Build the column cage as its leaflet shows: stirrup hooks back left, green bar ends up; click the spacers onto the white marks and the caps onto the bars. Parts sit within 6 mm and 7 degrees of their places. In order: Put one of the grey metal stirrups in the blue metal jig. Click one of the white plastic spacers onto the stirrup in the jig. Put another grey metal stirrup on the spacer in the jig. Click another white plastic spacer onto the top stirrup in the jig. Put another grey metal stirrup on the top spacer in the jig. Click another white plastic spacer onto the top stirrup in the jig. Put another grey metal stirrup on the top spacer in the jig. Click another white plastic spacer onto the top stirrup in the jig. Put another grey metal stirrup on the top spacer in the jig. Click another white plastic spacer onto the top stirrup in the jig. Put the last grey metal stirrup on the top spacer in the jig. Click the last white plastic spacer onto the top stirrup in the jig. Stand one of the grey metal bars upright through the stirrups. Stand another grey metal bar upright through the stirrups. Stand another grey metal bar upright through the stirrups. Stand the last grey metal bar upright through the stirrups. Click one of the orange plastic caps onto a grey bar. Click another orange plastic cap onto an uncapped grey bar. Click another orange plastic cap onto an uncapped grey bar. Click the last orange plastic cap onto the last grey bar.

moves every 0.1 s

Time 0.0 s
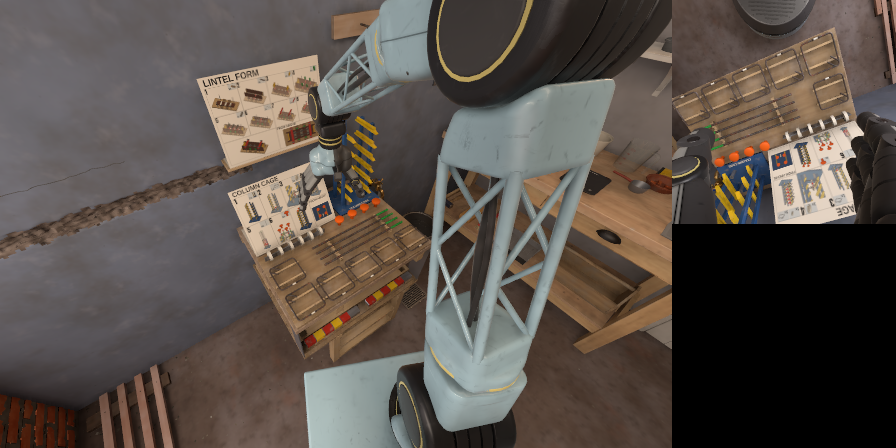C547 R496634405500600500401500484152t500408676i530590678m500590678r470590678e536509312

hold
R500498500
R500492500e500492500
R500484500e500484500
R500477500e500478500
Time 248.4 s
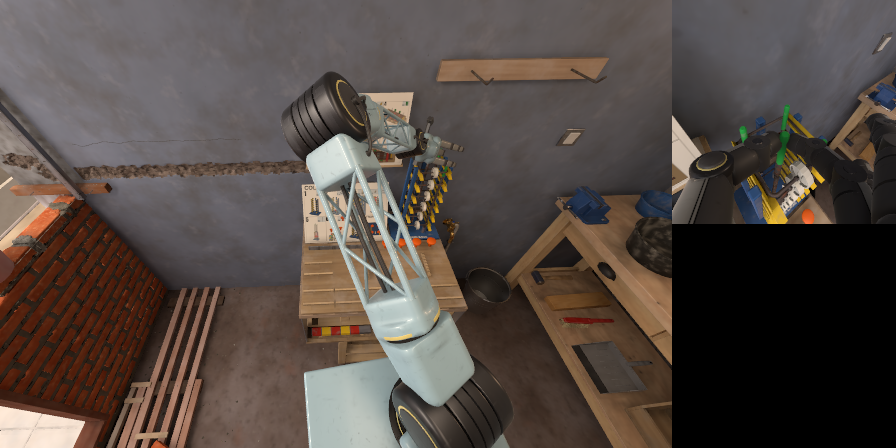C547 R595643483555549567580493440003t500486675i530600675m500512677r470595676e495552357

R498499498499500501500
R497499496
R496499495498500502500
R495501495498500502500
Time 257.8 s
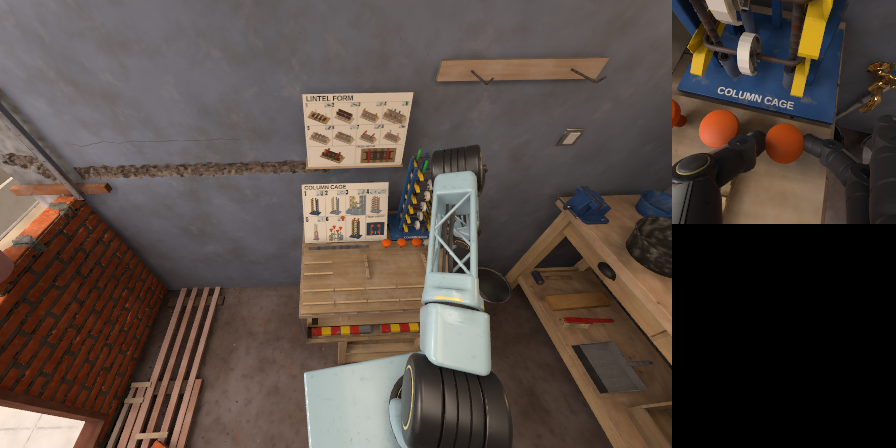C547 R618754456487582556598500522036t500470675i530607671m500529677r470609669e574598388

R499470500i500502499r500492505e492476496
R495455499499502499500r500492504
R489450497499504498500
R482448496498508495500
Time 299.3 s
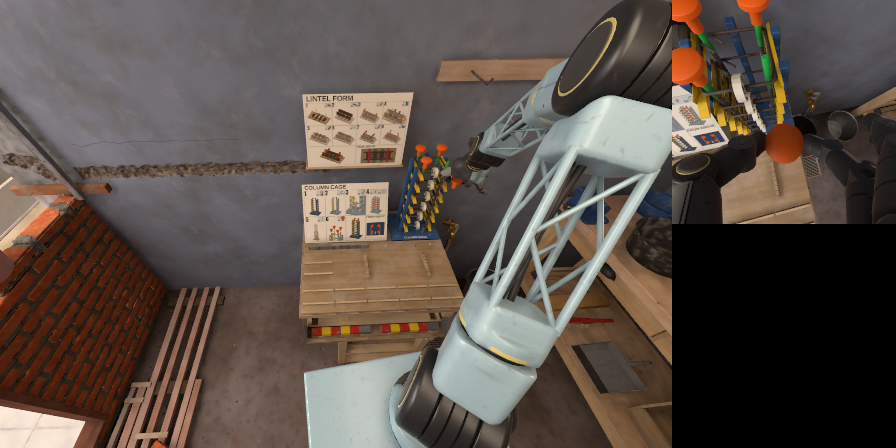C547 R615655454513582556598499479036t500470675i530595676m500529677r470602674e582523331

R491455524e487492495
R490467529
R490478527
R494490516
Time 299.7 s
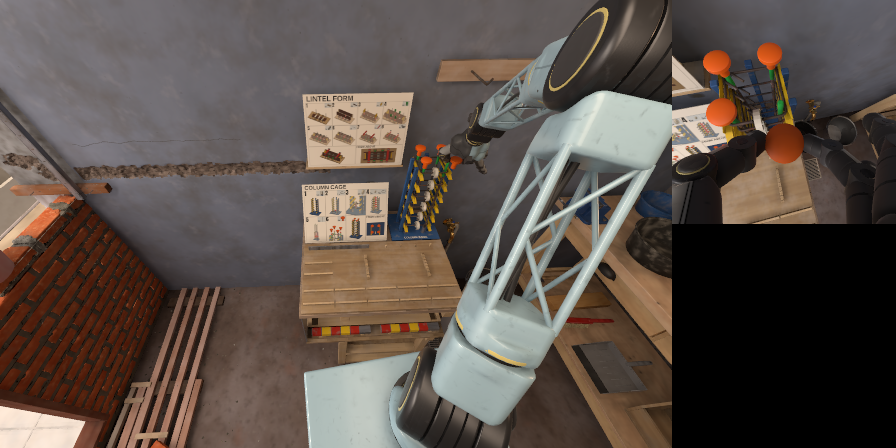C547 R611641464512582556598500479036t500470675i530595676m500529677r470602674e577522331

hold
hold
R500500500501500500500
R499500501
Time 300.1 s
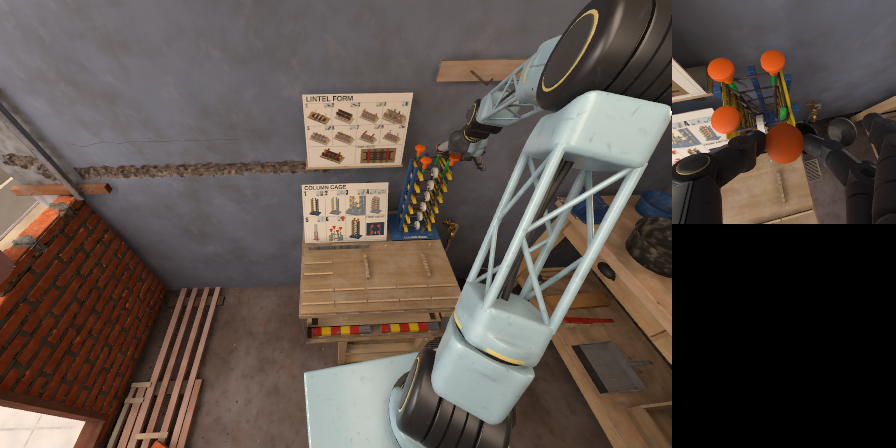C547 R611640466513582556598499479036t500470675i530595676m500529677r470602674e576522332

hold
R500500502
R505501512
R507503524
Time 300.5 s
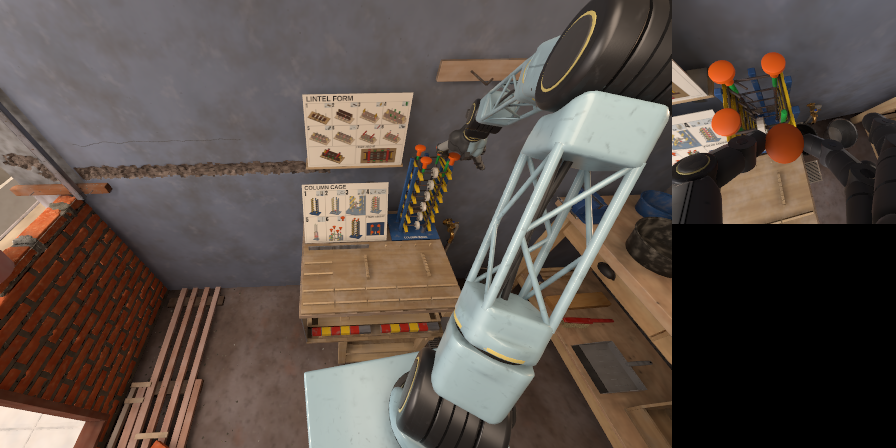C547 R611640468513582556598500479036t500470675i530595676m500529677r470602674e577523334

R508505530
R506505528
R503507519500500500500
R501510511
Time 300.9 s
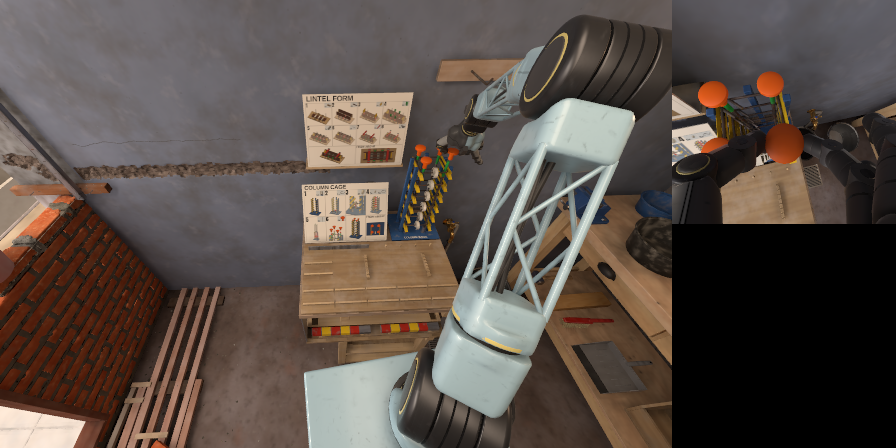C547 R613642478512582556598500479036t500470675i530595676m500529677r470602674e579530342

R500514505
R500515502
R500510500
hold
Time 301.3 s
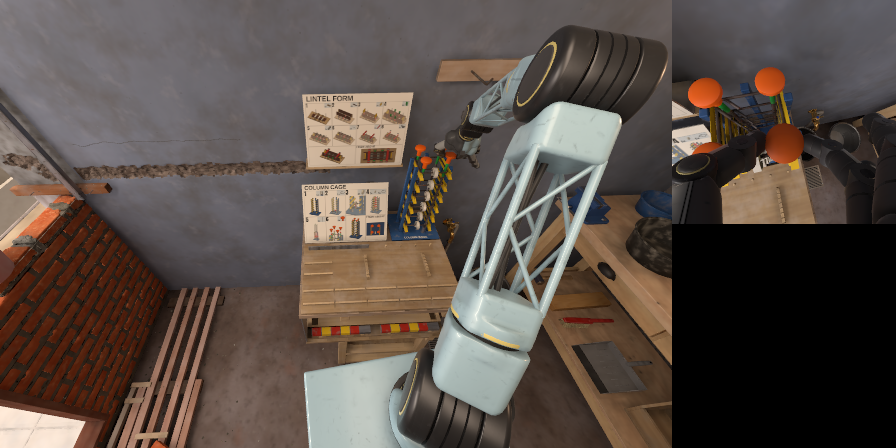C547 R613647480512582556598500479036t500470675i530595676m500529677r470602674e579532345

hold
hold
R500506499
R500513500
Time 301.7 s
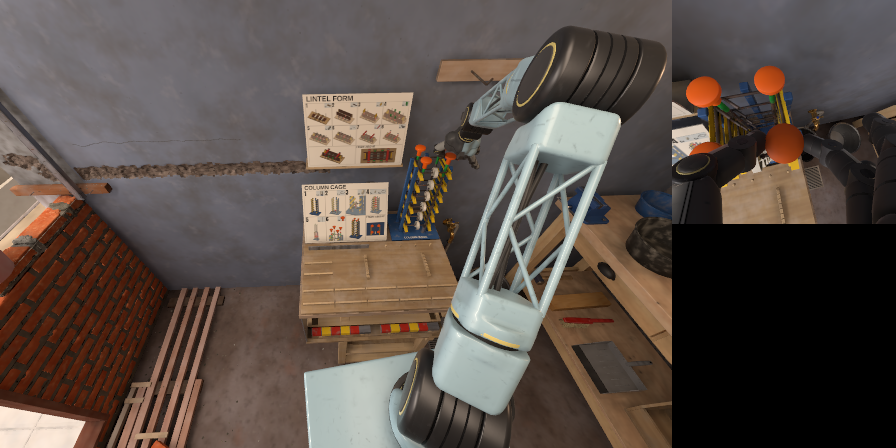C547 R614649480512582556598500479036t500470675i530595676m500529677r470602674e580533345

R499516500
R499514500
R500512500
R500513499
